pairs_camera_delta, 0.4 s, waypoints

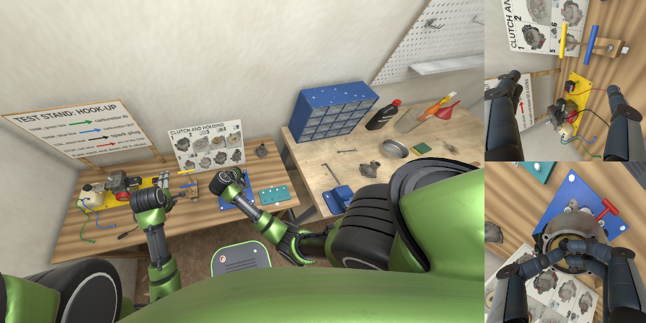R -29 110 862, 8 36 93, -54 80 -26, 2, tips 0 -10 130, 12 11 131, -12 7 130. L -328 120 734, -21 -28 94, 18 93 32, 126, tips 0 75 145, 12 -74 147, -12 -74 147. Base. Head -12 58. Camera 1763, 0 -53 -85

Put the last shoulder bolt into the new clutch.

R: position x=+0 y=+0 z=+2 grip=-2 thumb thumb_x=+0 thumb_y=+2 thumb_z=-1 index index_x=+0 index_y=-2 index_z=-1 middle middle_x=+0 middle_y=+0 middle_z=+0 | L: position x=+0 y=+0 z=+0 rotation rx=-0.1 ry=+0.0 rz=+0.0
